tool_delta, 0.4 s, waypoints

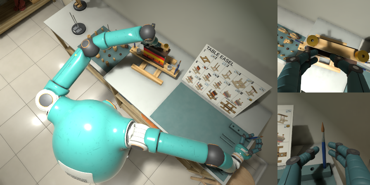R 654 1012 97, 76 0 65, 65 0 -76, 22, tips 0 -20 145, 12 19 147, -12 19 147. L 60 836 630, 13 90 40, 94 1 -33, 30, tips 0 24 145, 12 -23 147, -12 -23 147. Base. Camera 1102, -2 93 36, 100 2 0

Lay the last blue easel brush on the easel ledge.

R500500500500500500485t500507500i500490500m500491500 L501500500500500500501t500501500i500500500m500500500
